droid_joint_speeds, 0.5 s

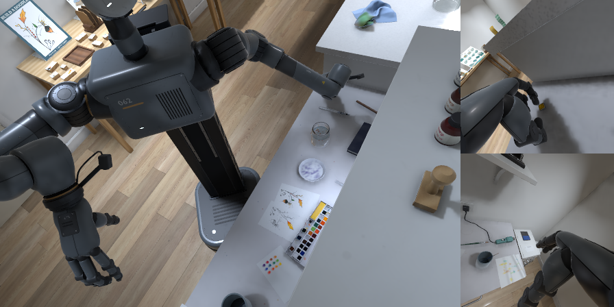R joints 76 69 -42 116 -107 94 -121, 493 -107 1258, 0 0 -100, 100 0 0, 96, tips 17 -13 122, 29 106 123, 6 107 125, -18 107 121. L joints -53 22 31 83 24 -80 133, -171 624 769, 1 0 -100, 100 -1 1, 14, tips 17 -25 107, 26 -67 109, 6 -44 75, -13 -40 67. Torso joints 755. Base. Camera 710 230 1796, -56 -9 -82, 17 96 -22

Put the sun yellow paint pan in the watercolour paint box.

[0.00, 0.00, 0.00, 0.00, 0.00, 0.00, 0.00, 0.00, 0.000, 0.000, 0.000, 0.000, 0.000, 0.000, 0.000, 0.000, 0.000, 0.000, 0.000, 0.000, 0.01, 0.00, 0.00, -0.07, 0.00, 0.06, -0.03, 0.86, 0.000, 0.000, 0.000, 0.000, 0.000, 0.000, 0.000, 0.000, 0.000, 0.000, 0.000, 0.000, 0.000, 0.000, 0.000, 0.000]
